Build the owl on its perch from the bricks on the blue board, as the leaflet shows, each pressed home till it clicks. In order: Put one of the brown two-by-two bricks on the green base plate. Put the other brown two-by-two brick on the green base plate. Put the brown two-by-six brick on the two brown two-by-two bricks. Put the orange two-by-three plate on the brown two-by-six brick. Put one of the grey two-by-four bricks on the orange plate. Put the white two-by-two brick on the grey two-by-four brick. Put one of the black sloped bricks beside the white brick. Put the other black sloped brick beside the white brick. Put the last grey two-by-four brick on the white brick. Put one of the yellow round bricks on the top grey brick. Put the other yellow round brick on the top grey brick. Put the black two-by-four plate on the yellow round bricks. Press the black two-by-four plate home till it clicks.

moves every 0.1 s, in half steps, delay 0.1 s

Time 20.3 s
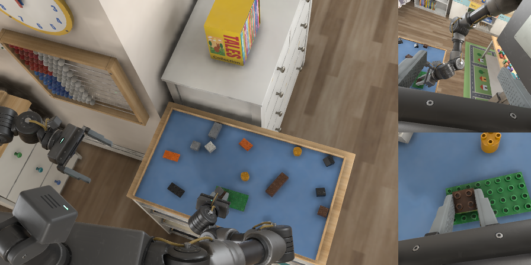C564 R467898371523575562594500465031e510822308 L396774361586528458460489409110e285789373

R498512496
R498516496498500501500
R498518496
R498516496496498502500
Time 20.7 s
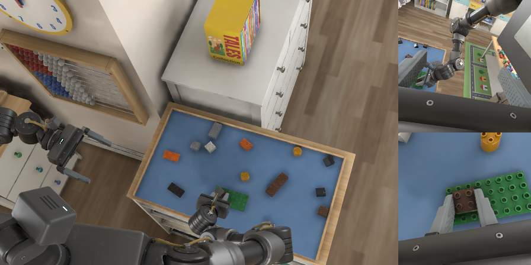C564 R467899371523574563593501465031e510823307 L395774360586528458460489409110e285789373

hold
hold
hold
R498508496498500501500
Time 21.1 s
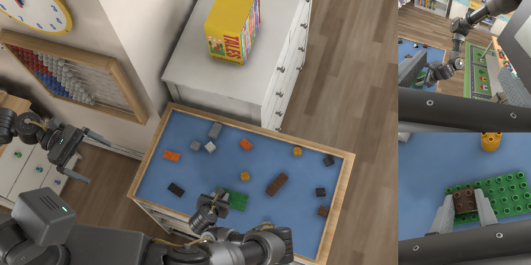C564 R467899371523575562594501465031e510822307 L395774360586528458460489409110e285789373

R498502496500500500515
hold
R498500496
hold
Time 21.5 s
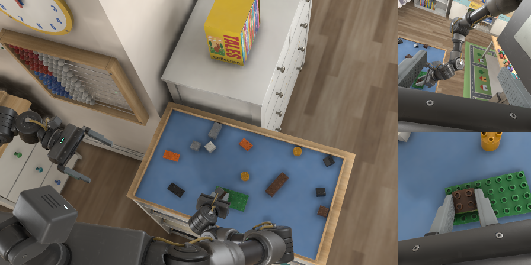C564 R467899371523575562594501465046e510823307 L396774361586528458460489409110e285789373

hold
R500500496
hold
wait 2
R498476496502500499506
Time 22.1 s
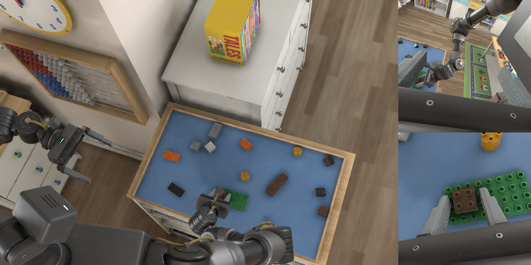C564 R467899371523575562594501465046e510823307 L396774361586528458460489409110e285789373

R500454496
R517456494500500500500
R538470487
R569484481500502500500
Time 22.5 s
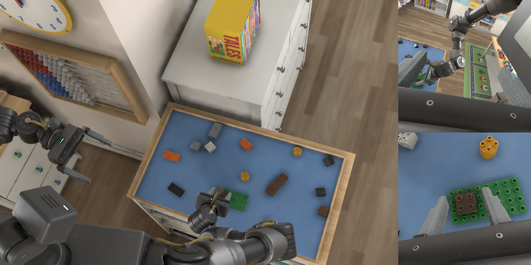C564 R469892371523575562594500465052e516819308 L395774361586528458460489409110e285789373

R593494476
R607500473500504500500e575444453
R609500472e569438459
R607500473500504500500e562438462
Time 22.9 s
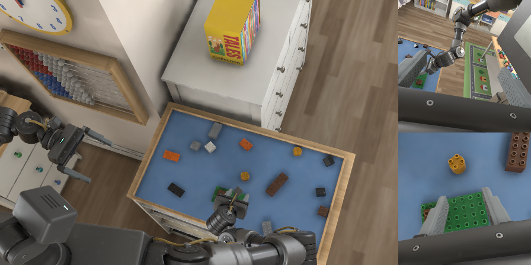C564 R489890367525575562593500463052e530808298 L396774360586528458460489409110e285789373

R606502471
R607502473500502500500
R610500474500504500500
R610500474
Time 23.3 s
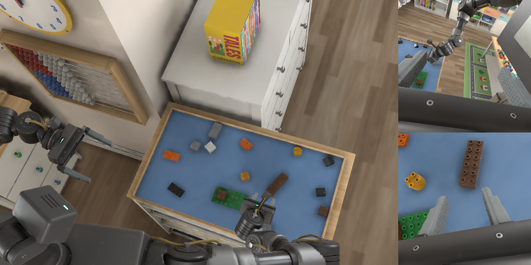C564 R512890362526575561592500461052e540796290 L396774361586528458460489409110e285789373

R607502473500502500500
R607502473500502500500
R608500475500504500500
R606500476
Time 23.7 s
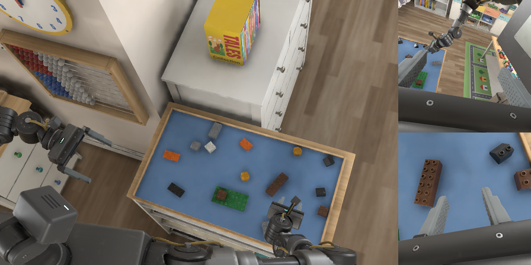C564 R535890357527575561591500459052e546786284 L396774361586528458460489409110e285789373

R602502476498504501500
R586502479
R562500485500502500500
R531500491
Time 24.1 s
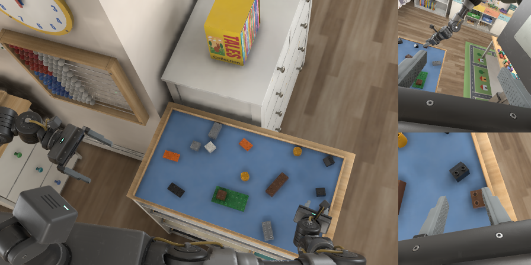C564 R553890353528575559590500457052e548782281 L396774360586528458460489409110e285789373

R511500495
hold
hold
hold
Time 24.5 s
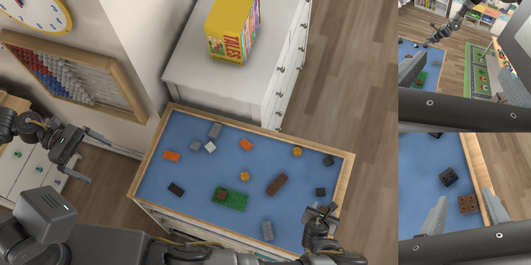C564 R557890352529575559590500457052e548781281 L396774361586528458460489409110e285789373

hold
R500502500
R501504502
hold
hold
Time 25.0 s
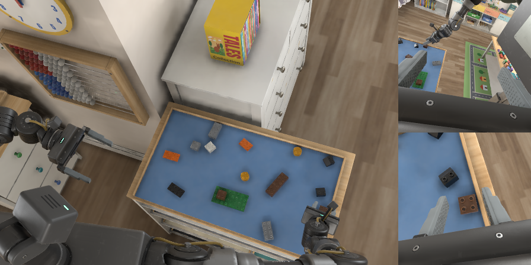C564 R557891352528575559590500457052e548781281 L396774361586528458460489409110e285789373

hold
R499518498
R499536498e488530524
R499544498
R500536500
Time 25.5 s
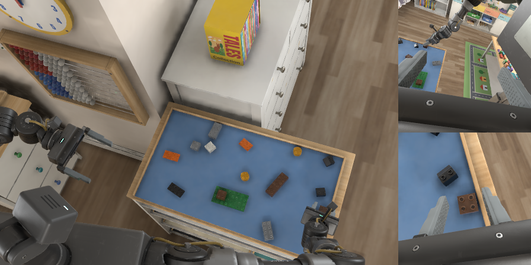C564 R557894352528575559590500457052e547784283 L396774360586528458460489409110e285789373

R498524496
hold
R498502496
R499502498500498500460
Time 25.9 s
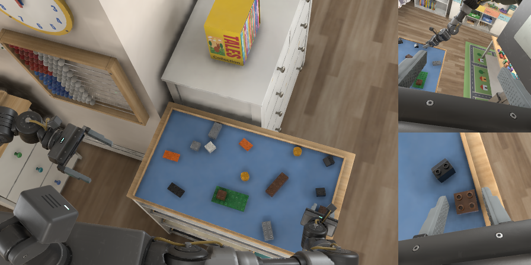C564 R557899352528575559590500457052e545788284 L396774361586528458460489409110e285789373

R499502498500498500460
R499502498500500500460
hold
R501500497500500500463
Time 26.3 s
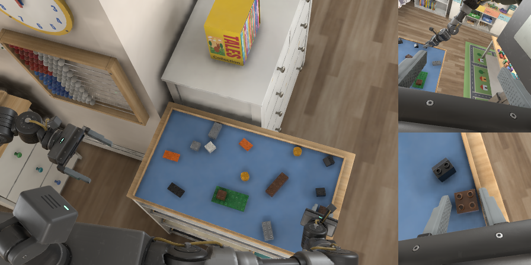C564 R557899352528575560590500457037e545788284 L396774361586528458460489409110e285789373

hold
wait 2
R499502498
hold
hold
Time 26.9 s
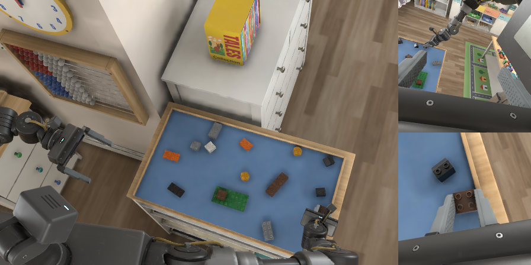C564 R557899352528575559590500457031e545788284 L396774361586528458460489409110e285789373

hold
R497476499
R489454501
R456456506
R418474514502498499500
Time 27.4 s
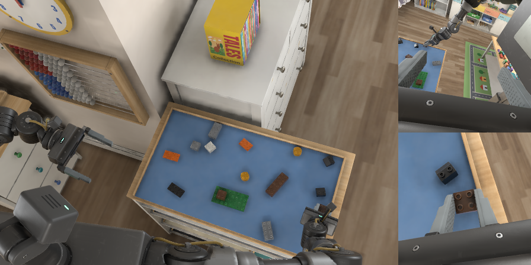C564 R556894353528575559590500457031e547784283 L396774361586528458460489409110e285789373

R396488521502496499500
R390498522500496500500
R389502520500496500500
R386502519500496500500e475544535
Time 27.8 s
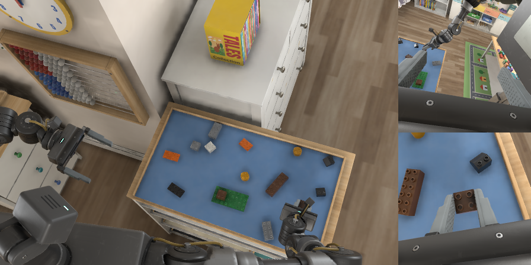C564 R537890356527575560591500459031e546786284 L396774360586528458460489409110e285789373

R386502519500496500500e471546539
R387502521501496502500
R389504520500496500500
R389506520502496499500
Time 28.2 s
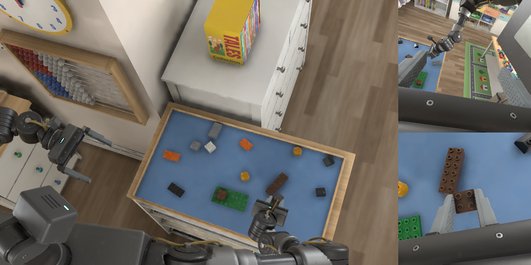C564 R513890361525575561592500461031e540796290 L396774360586528458460489409110e285789373

R389510520502496499500
R394514517500496500500
R415514514500496500500
R437512509
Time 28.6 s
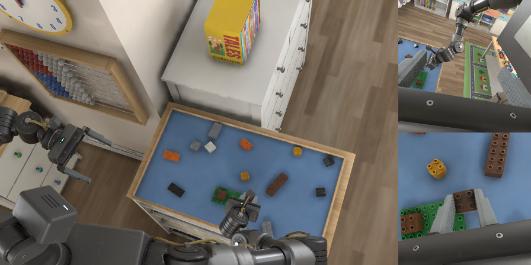C564 R488893366524575561593500464031e527811299 L396774361586528458460489409110e285789373

R465508502
R487504497
hold
hold
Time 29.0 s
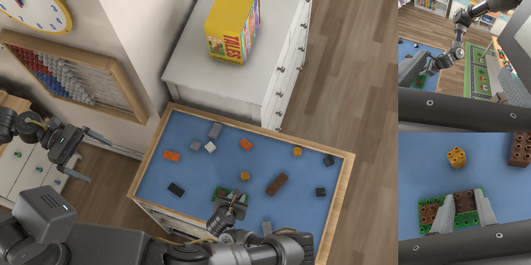C564 R482894367523575562594500465031e524814301 L396774361586528458460489409110e285789373

hold
hold
R498498496
hold
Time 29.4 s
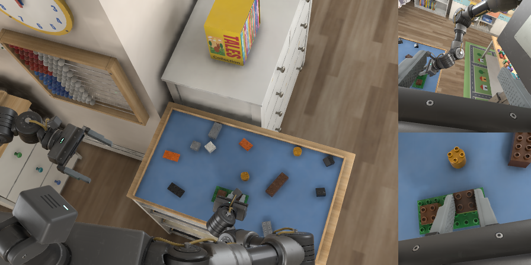C564 R482894367523575562594500465031e524814301 L396774361586528458460489409110e285789373

hold
R500500496
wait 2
R496504488
R495506485
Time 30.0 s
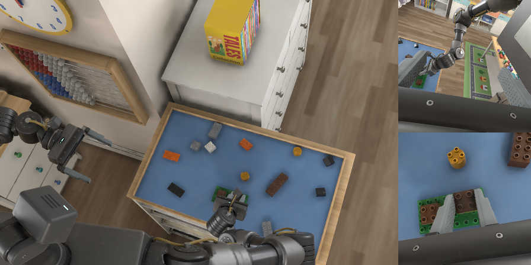C564 R482894367523575562594500465031e524814301 L396774361586528458460489409110e285789373

R496508487
R496510493
R498510496
R498508496
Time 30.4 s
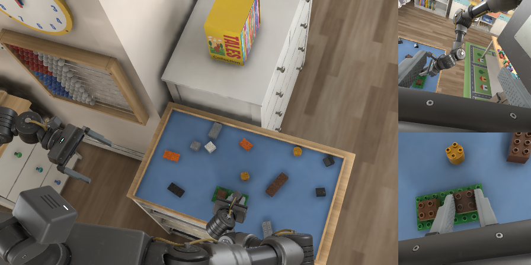C564 R482895365523575562594500465031e523815300 L396774360586528458460489409110e285789373

R498508496
R498508496
R500510496
R500512496
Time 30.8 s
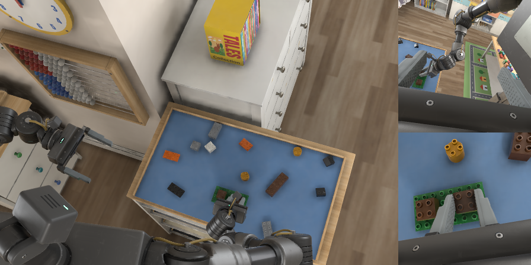C564 R482897366523575562594500465031e522815300 L396774361586528458460489409110e285789373

R500516496498500501500
R500518496
R500516496496500502500
hold
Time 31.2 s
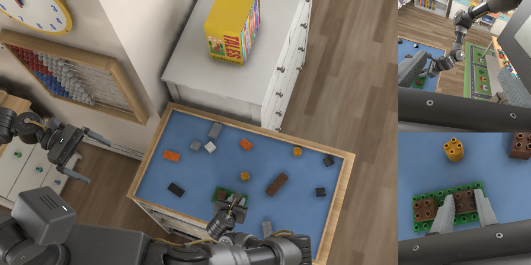C564 R482898366523575562594500465031e522816300 L395774360586528458460489409110e285789373

hold
hold
R500508496497500499500
R500502496499500498515
hold
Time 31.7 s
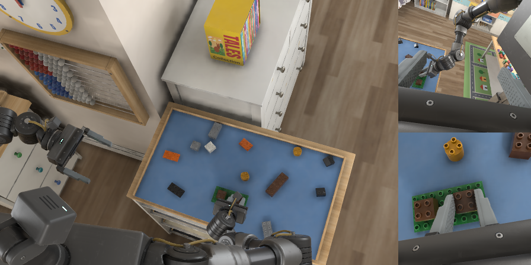C564 R482898366523575562594500465031e522816300 L395774360586528458460489409110e285789373

hold
hold
hold
hold
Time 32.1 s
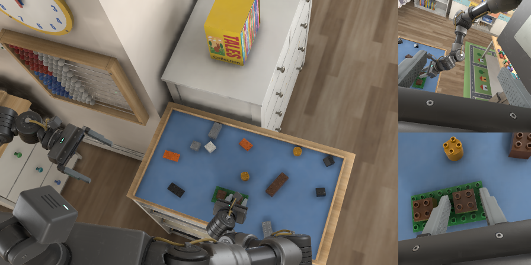C564 R482898365524575561594500465046e522816300 L396774360586528458460489409110e285789373

hold
hold
R498476496500500500506e510488511
R504458498e518480513
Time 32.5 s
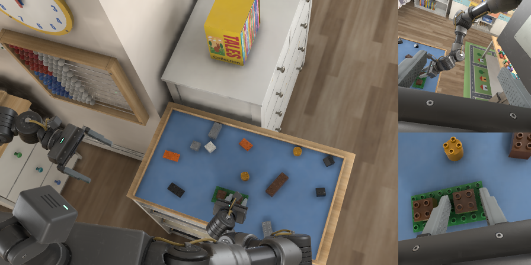C564 R482896365524575561594499465046e522815301 L396774361586528458460489409110e285789373

R530466507500510500500
R562486520502520499500
R587498530502528499500
R602500534501532502500
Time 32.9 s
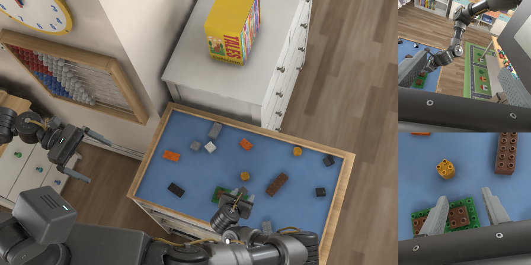C564 R490892369529575559590499456052e526811301 L395774361586528458460489409110e285789373

R609500535499534503500
R604500533500534500500
R585500527500528500500
R562500520500520500500
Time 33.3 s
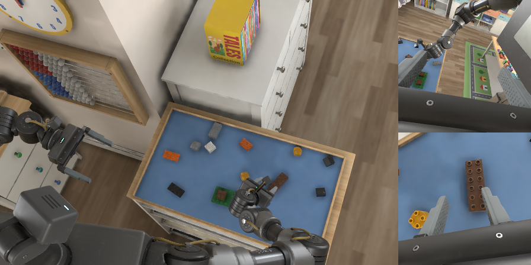C564 R514892378543575550575500434052e530808297 L396774361586528458460489409110e285789373

R534502510500510500500
R510502502500504500500
hold
hold
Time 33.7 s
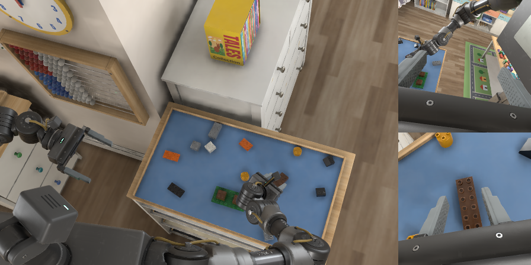C564 R519892379546575547572500430052e530808296 L396774361586528458460489409110e285789373

R501518497
R501536497
R500544496
R498538496
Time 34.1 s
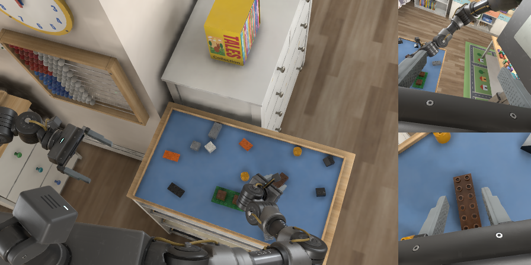C564 R519897379546575547572500431052e528811298 L396774361586528458460489409110e285789373

R501522497
hold
hold
R498502496500500500460
R499502498500500500460
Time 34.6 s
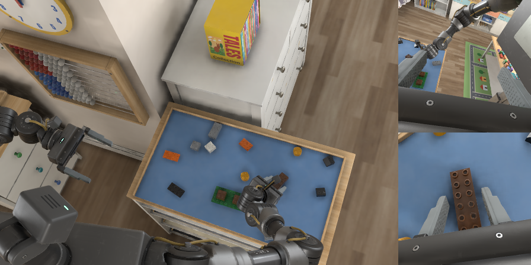C564 R519900379546575547572500431052e527812298 L396774361586528458460489409110e285789373

R499502498500500500460
R501500497500500500462
hold
hold
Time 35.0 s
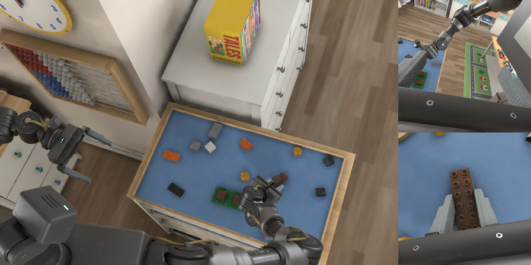C564 R519900379546575547572500431031e527812298 L396774361586528458460489409110e285789373

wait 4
R500502500
hold
hold
hold
R499478498
R496456497500496500500
R491452496500484500500
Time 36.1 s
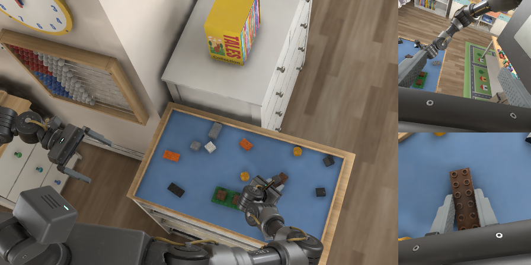C564 R519897379546575547572500431031e529810297 L396774361586528458460489409110e285789373

R483464493500470500500
R479478493500464500500
R476486492501462502500
R476490492501462502500
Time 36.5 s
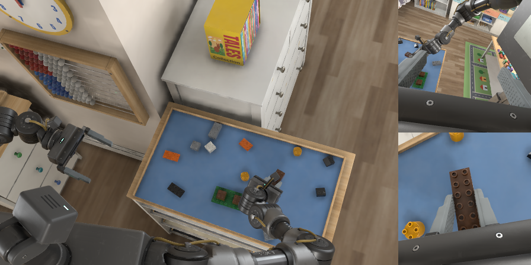C564 R515890378535576555585500447031e535803294 L396774360586528458460489409110e285789373

R476490492500462500500
R475492490500464500500
R475492490501464502500
R477492489500462500500
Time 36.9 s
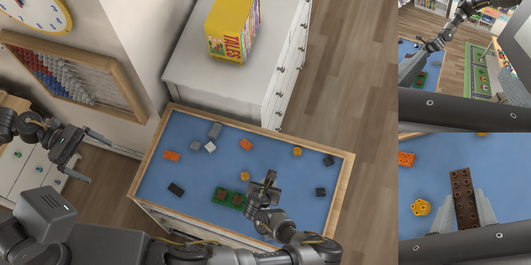C564 R510888377521576562595500469031e538799293 L396774361586528458460489409110e285789373

R475494490500462500500
R477494489500462500500
R477496489501462502500
R476496488501464502500
